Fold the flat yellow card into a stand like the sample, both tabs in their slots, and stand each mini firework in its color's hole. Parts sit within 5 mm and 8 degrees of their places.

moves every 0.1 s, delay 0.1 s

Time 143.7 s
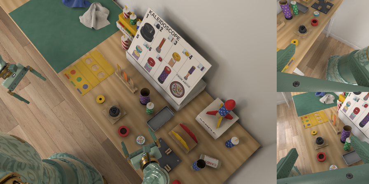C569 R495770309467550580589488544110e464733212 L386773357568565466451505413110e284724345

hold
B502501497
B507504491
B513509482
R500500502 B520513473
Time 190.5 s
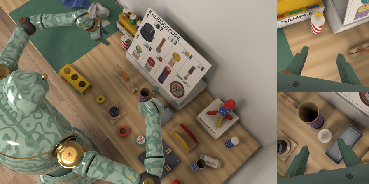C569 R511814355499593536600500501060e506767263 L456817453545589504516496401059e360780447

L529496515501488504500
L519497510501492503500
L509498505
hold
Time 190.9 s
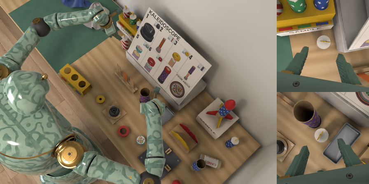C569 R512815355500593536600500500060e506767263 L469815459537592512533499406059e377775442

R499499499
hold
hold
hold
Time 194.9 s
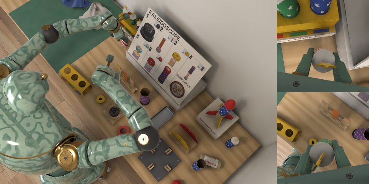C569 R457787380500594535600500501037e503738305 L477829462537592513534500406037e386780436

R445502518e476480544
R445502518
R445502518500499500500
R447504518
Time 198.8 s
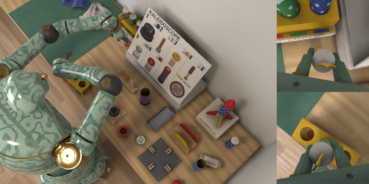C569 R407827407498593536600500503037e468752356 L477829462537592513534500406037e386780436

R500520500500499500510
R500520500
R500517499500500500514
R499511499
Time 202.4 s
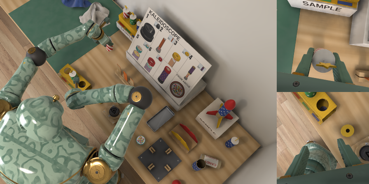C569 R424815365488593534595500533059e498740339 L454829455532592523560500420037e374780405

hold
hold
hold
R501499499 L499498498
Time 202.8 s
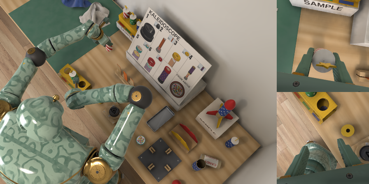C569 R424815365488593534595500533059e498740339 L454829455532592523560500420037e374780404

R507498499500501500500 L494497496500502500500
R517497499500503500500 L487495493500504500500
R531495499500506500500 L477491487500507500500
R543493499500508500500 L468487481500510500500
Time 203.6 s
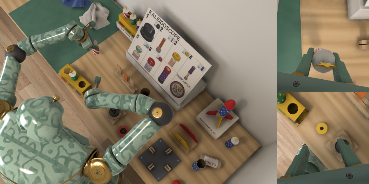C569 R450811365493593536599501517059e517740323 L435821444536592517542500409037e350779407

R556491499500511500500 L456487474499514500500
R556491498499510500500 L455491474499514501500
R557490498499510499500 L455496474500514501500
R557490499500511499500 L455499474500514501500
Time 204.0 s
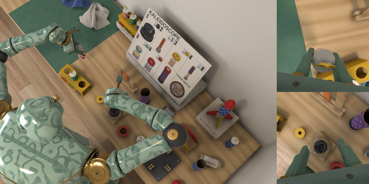C569 R474807364498593536600501502059e530743304 L416817433538592510524500403037e330777404

R556490499500511499500 L454502474499514500500
R556491498500511499500 L454502475499514500500
R556491498500511499500 L456503476499514501500
R557490499500510499500 L461502478500512501500
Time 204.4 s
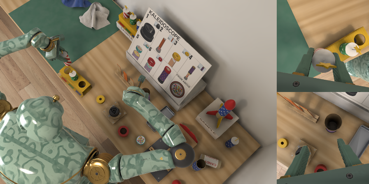C569 R497803364504593536599501487059e536748287 L397817422539592502504501400037e311776395

R557490499500510499500e502504477 L471501483500509500500
R556490499499511499500 L481500489499506500500
R557490499500511499500 L490500495
R557491498500510499500
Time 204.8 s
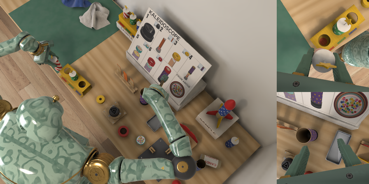C569 R520799364509593534596501472059e538751277 L387818416539592497493500400037e300774387

R557492496500511499500 L500500499
R554493494500511499500
R551498487500512499500
R549503479500514499500
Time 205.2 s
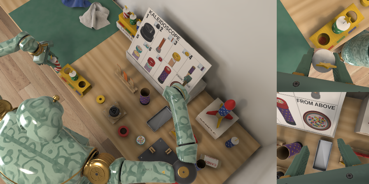C569 R543796362515593533591501458059e538753273 L386818416539592497493500400037e299774386

R546508472500515499500
R544511468500515499500
R543513465500515500500e497510478
R543513464500515500500
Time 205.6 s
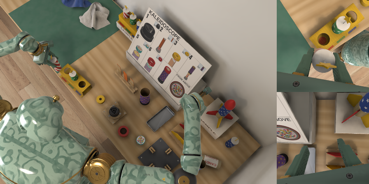C569 R565801348522593528578501437059e538759263 L386818416539592497493500400037e299774386

R543512465500515499500
R543513465500515499500
R543512466500515499500
R542513465499515500500
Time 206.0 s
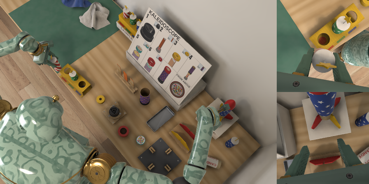C569 R581806336527593524565501424059e537762257 L386818416539592497493500400037e299773386

R542513464499515500500
R542513465500515499500
R541512467500515499500
R537510470500514499500
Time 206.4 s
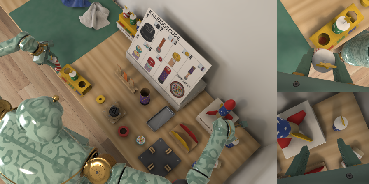C569 R601812319532594516544500410059e537765256 L386818416539592497493500400037e299773386

R528507477500510499500
R518504485500507499500
R509502493
hold
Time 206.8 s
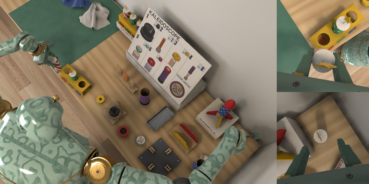C569 R610815312533593512534500406059e537765257 L386818416539592497493500400037e299773386

hold
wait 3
R499499501
hold
hold
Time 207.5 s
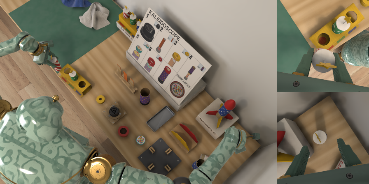C569 R610815312534593512534500406059e537765258 L386818416539592497493500400037e299773386

hold
R500506501 L505500499
R501513503500500500497 L512502498
R503521506 L521504497
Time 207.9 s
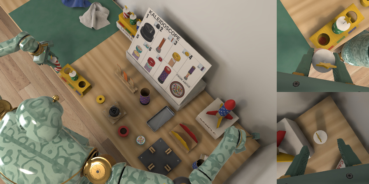C569 R610817313534593512534500406059e538765258 L388818416539592497493500400037e301774388

R505527507500500500495 L525504497
R507530506500500500495 L522505497
R509530504500500500495 L516506498
R508526503501500500496 L508508499
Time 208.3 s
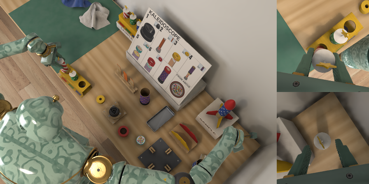C569 R612826315534593512534500406051e539766263 L396820415539592497493500400037e307776392

R507521502 L503509499
R505513501 L500507499
R503508501500500500495 L499505499
R501504500
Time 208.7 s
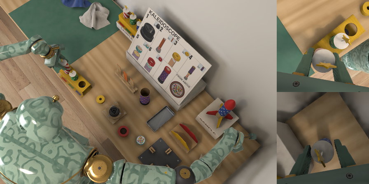C569 R615836317533593512534500406047e539769269 L399824415539592497493500400037e308778393

R500502500500500500495 L499501500
hold
R500500500500500500495
R500499500
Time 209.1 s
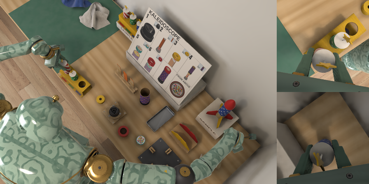C569 R616837317533593512534500406038e539770270 L398825414539592497493500400037e308778393

R500498500
R500495500
R499490499
R499484499
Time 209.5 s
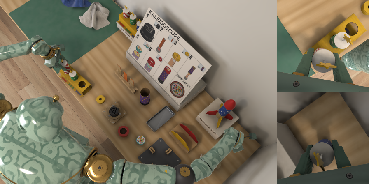C569 R616836317533594512534500406037e539769269 L398825415539592497493500400037e308778393

R500481500
R500483500
R500487500
R500493499
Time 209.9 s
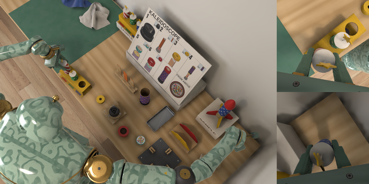C569 R616829317533594512534500406037e539767268 L398825415539592497493500400037e308778393

hold
hold
hold
R499492500 L500503500
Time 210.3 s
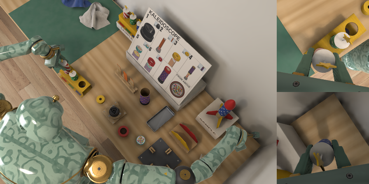C569 R616828317533594512534500406037e539767268 L398825415539592497493500400037e308778393

R500482500 L500509500
R500468500 L499516499
R499457500e499486498 L499521499500501500510
R497451500500499499500e500484497 L499520500500501500504
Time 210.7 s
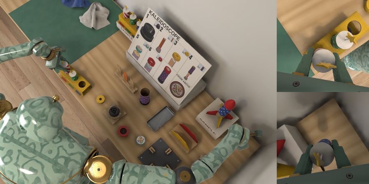C569 R616816317533593512534500406037e539764267 L398831415539592497492500400037e308780393

R494452502 L500516500500500500515
R484462505500497500500 L500510500
R473473511500494500500 L500505500
R461486514500492500500 L499501499
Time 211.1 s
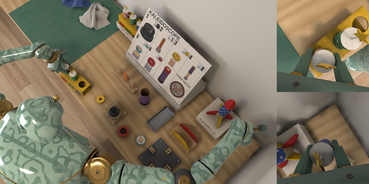C569 R611801318534593514537500407037e538760265 L398836415539592496492500400053e308782392

R452495517500490501500 L499498499
R448500519500489501500 L498493500
R447501520500488501500 L497488500
R446501520500488501500 L494478500
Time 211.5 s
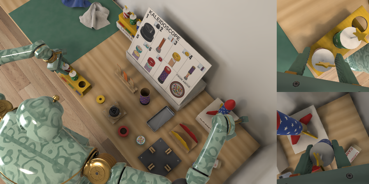C569 R589799326532593519552500415037e537763255 L398834415539592497492500400052e308781392

R446501519500489501500 L491469501501500500503
R446501519500489501500 L486462503
R446501519500489502500 L480461506500500500500
R446501520500488502500 L472467514
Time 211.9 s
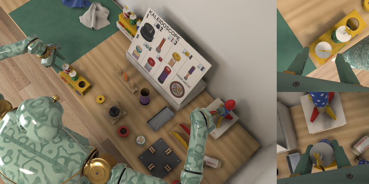C569 R567799334528593524565500424037e536764253 L392819416539592498492501400055e304775390

R446501520500488501500e503494506 L465476523499500500505
R446501520500489501500e502492510 L460484530
R445500519500489501500e503490513 L458489533e493494494
R446501519499488501500 L457493534e491496492
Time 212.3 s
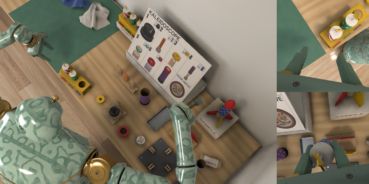C569 R545799342524593528576500435037e537761256 L376811428539592497492500400060e298771385

R446501520500488501500 L457493534
R446500519500489501500 L457492533
R446500518500489501500 L461493530
R446501519500488501500 L471495524
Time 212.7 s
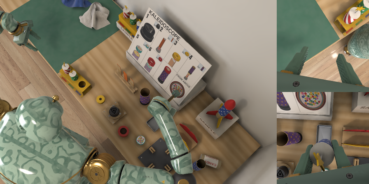C569 R523799350519593531586499448037e538756266 L358808441540592496492499400060e296769384

R446501519500488501500 L481497516
R446500519500489501500e497482540 L491498507
R446500518500489501500e494480542
R446500518500489501500e491480543
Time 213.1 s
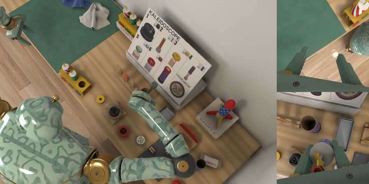C569 R500799358514593533593499463037e537749283 L353807445539592497492500400060e297769384

R447500519500488501500
R447501519500488501500
R446501519500489501500
R446504518500489501500
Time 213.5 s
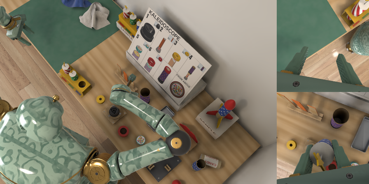C569 R481799365509593534597499477037e533743297 L353807445539592497492500400060e297769384

R447508518501489501500
R449514517501489501500
R450517517500489501500
R450519517500489501500
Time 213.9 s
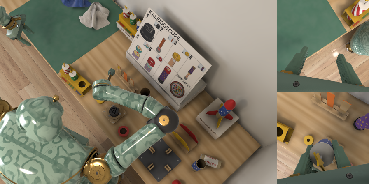C569 R457804373503593535600499494037e519742321 L353807445539592497492500400060e297769384

R449520517500489501500
R450520517501490501500
R450520517501490501500
R452519516501490501500
